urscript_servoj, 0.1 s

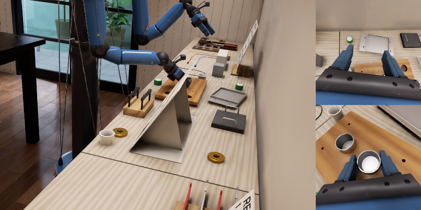R joints -40 0 89 21 -43 152, 441 156 57, 40 65 -64, 85 -52 0, 54. L joints 24 1 140 22 -94 162, 497 314 321, 76 -6 -64, -8 -100 0, 70. Torso joints 801. Base. Camera 976 -1450 603, -36 85 -38, 90 43 10
servoj([-0.6962, -0.0011, 1.5561, 0.3651, -0.7431, 2.6502]) # right
rq_move(107) # right
servoj([0.4243, 0.0090, 2.4454, 0.3765, -1.6421, 2.8302]) # left
rq_move(64) # left
set_torso([0.801])
set_base([0.000, 0.000, 0.0000])

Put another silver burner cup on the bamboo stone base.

servoj([-0.6973, -0.0010, 1.5455, 0.3680, -0.7333, 2.6458]) # right
rq_move(134) # right
